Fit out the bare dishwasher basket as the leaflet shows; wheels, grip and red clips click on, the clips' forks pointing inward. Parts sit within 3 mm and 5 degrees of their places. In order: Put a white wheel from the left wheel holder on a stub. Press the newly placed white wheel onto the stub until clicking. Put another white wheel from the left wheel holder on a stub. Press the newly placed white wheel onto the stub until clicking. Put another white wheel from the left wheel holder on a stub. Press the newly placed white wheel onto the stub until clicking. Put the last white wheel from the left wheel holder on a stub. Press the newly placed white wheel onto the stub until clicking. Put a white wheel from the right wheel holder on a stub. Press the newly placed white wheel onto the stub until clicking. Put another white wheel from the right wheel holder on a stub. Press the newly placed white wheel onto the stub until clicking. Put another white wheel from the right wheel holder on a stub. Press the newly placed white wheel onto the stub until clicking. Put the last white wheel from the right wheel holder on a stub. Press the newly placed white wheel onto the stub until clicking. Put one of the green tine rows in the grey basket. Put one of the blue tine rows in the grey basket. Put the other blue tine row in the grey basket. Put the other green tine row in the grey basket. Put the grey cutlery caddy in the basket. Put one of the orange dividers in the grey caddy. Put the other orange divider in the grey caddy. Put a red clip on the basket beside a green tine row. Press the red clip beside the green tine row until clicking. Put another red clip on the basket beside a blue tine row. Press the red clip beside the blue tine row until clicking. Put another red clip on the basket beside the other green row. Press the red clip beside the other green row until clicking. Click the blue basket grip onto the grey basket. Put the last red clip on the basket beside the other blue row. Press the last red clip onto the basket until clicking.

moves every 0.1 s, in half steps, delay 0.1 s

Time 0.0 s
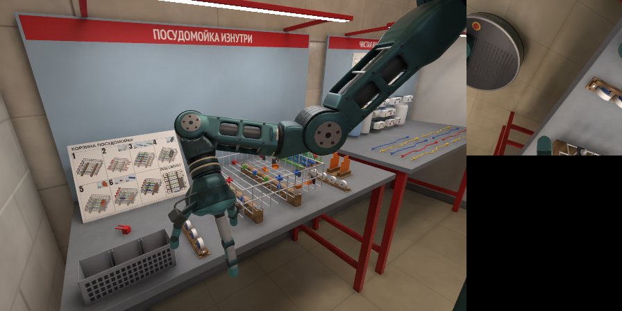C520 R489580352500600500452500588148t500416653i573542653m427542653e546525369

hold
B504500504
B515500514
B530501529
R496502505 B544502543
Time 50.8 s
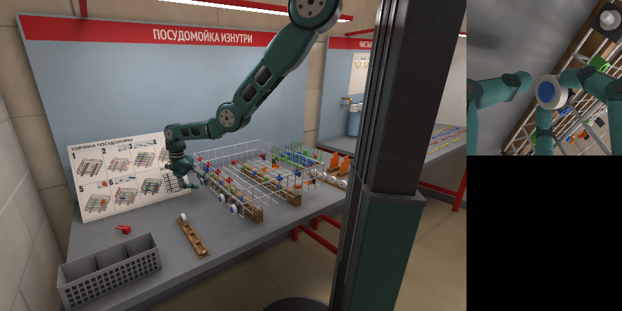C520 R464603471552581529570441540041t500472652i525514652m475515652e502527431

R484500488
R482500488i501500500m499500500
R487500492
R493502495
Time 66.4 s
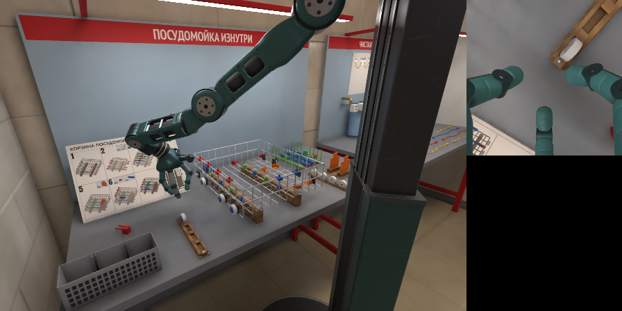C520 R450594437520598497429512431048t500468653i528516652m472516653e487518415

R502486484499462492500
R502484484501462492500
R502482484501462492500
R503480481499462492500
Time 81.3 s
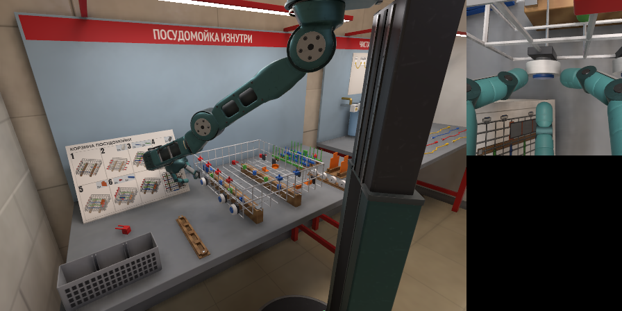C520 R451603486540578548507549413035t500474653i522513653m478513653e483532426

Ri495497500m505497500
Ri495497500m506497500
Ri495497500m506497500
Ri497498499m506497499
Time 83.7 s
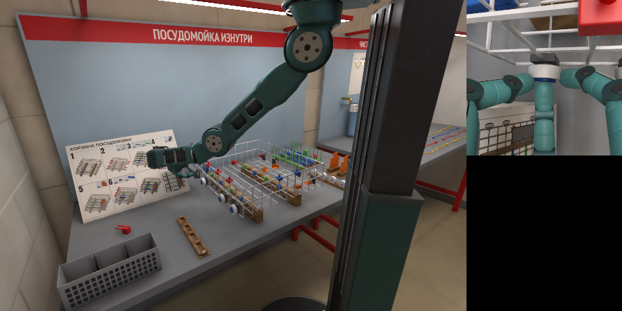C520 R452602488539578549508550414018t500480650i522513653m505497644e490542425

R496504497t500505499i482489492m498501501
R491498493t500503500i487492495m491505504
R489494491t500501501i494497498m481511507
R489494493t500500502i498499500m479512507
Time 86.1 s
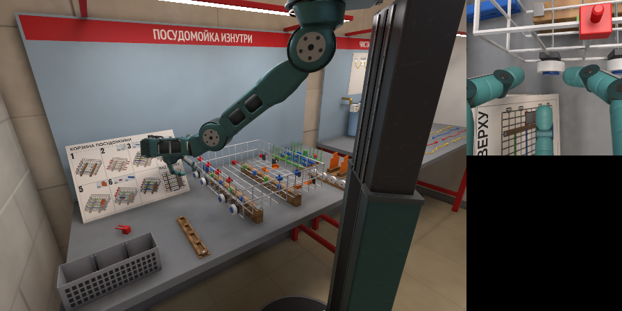C520 R449587487540582540502543410047t500468653i527515653m473516653e488538427

R541408533467516510500
R575432535467516510500
R601460529471514510500
R614484522473512510500
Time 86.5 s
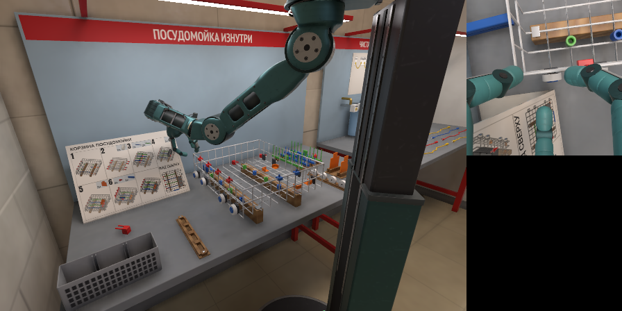C520 R459571493536592516490521403047t500468653i527516653m472516653e494540437

R617498515475512507500
R616508511477510507500
R610514508479510507500
R596516506483508506500
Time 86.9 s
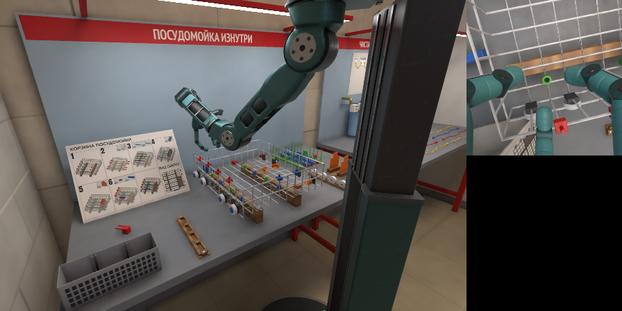C520 R484571495530595497481502402047t500468653i527516653m472516653e509548442

R575512504487506506500
R540506501
hold
R498502498500500498500
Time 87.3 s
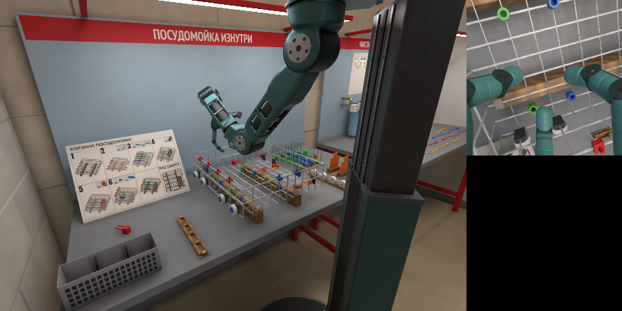C520 R497573496526596488478494403047t500468653i527516653m472516653e515551443

hold
R498498500
R500488500e500488500
R502472500e500472500
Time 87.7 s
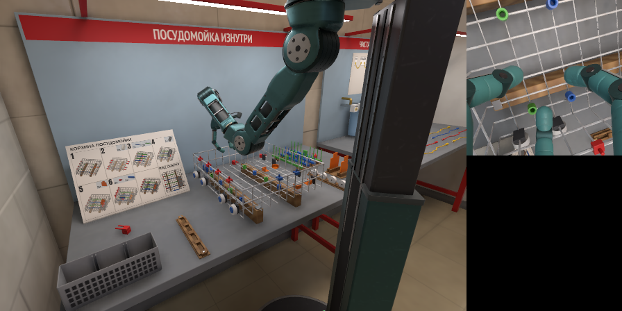C520 R496573496527596488478494403047t500468653i527516653m472516653e515550444

R500458500e500458500
R500448500e498452502
R500446500e496452502
R500450500e498454502
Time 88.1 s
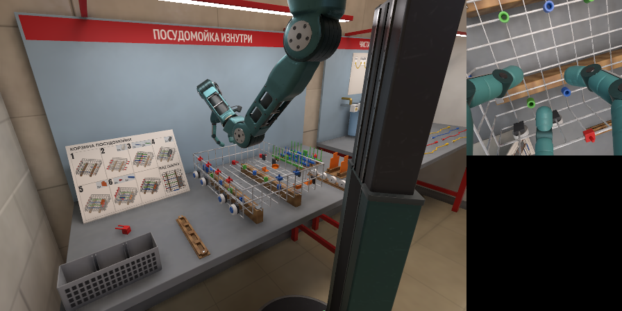C520 R496563496527596488478494403047t500468653i527516653m472516653e514541444

R500456500e498456500
R500458500e500456500
R500460500e500456500
R500468500e504460498
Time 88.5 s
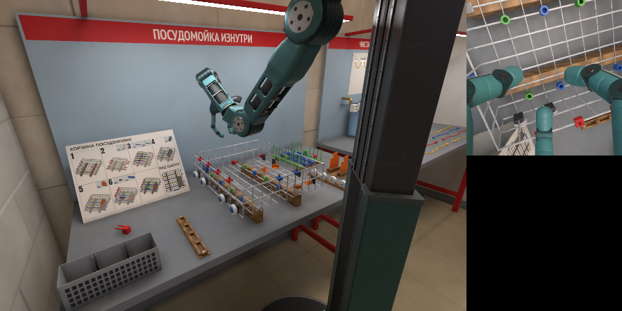C520 R496554496527596488478494403047t500468653i527516653m472516653e514532444

R500484500e504476498
hold
hold
hold
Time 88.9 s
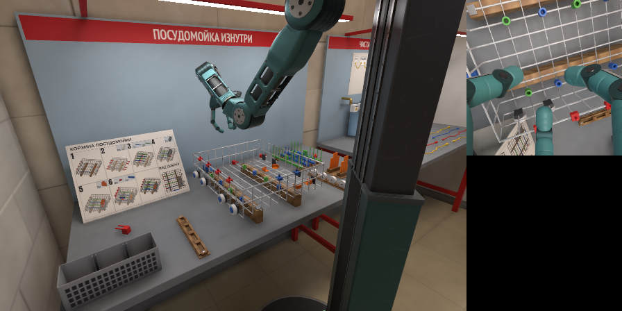C520 R496551496527596488478494403047t500468653i527516653m472516653e515529443

hold
hold
B496500493
B487500479
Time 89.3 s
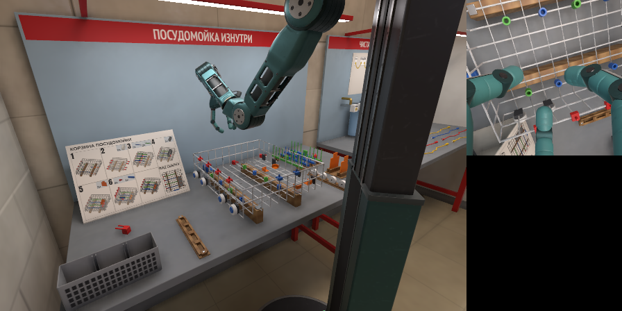C520 R497551496527596488477494403047t500468653i527516653m472516653e515529444

B476501461
B468501447
R514496499 B462502438
B459502433
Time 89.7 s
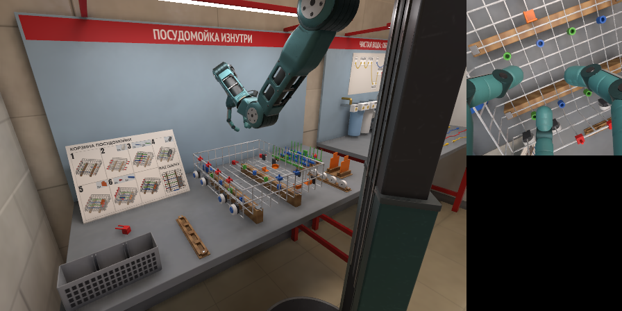C520 R524551502525596484464494407047t500468653i527516653m472516653e534529447

B460502434
B464502441
B471501452
B480501467
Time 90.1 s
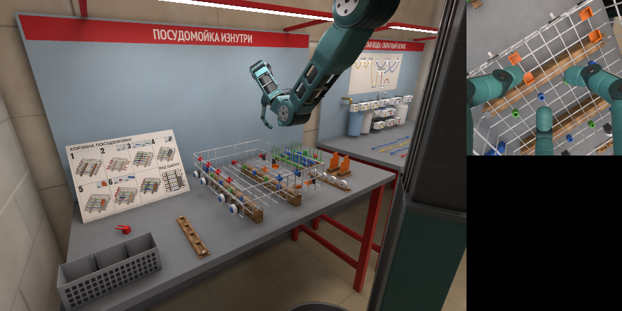C520 R558550502521596480448494415047t500468653i527516653m472516653e558529447

B492500485
R493502504 B499500489
R490502503 B501500480
B500500462
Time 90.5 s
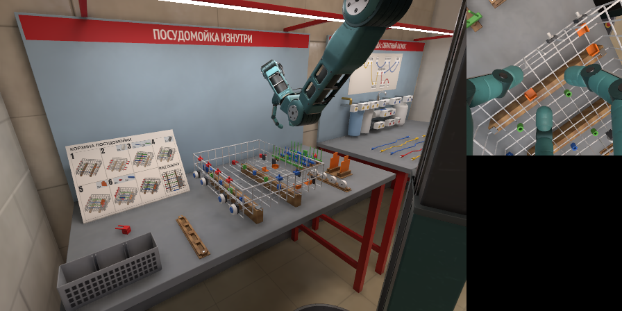C520 R564551503521596479444494417047t500468653i527516653m472516653e562529448

B500500446
R511498498 B500500435
B500500429
B500500428
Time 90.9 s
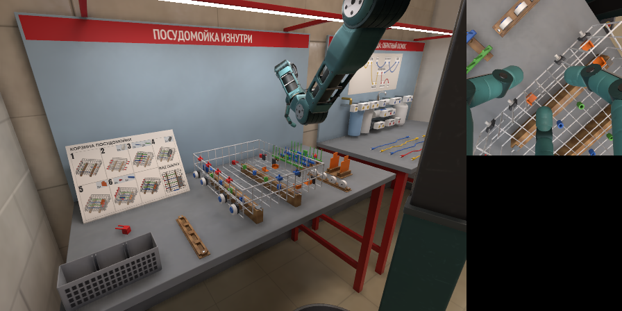C520 R586550507516596476430494429047t500468653i527516653m472516653e574529453

R497500503500502500500 B500500430
R496500501 B500500437
R499500499500500500500 B500500447
B500500461
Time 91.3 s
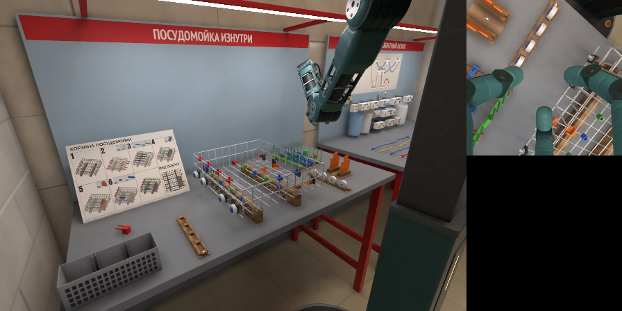C520 R608551507511596473418494443047t500468653i527516653m472516653e587529456

B500500476
R497500500
R494500501
hold
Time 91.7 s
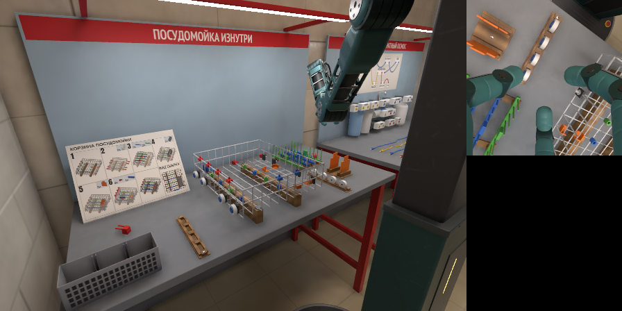C520 R613551506510596473416494447047t500468653i527516653m472516653e589529456

hold
hold
hold
R510530485504502508500
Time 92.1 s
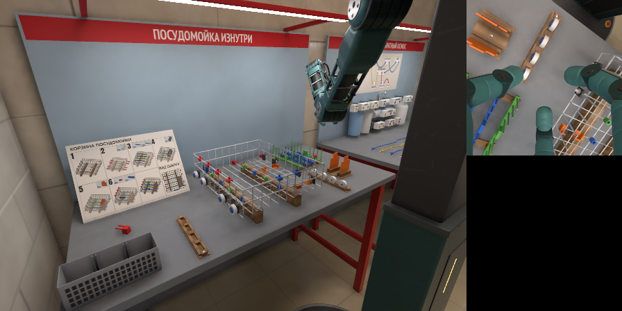C520 R613551506510596473416494447047t500468653i527516653m472516653e589529456

R518562471506502515500
R524582460508502522500
R526588457510504523500
R529592454512504524500
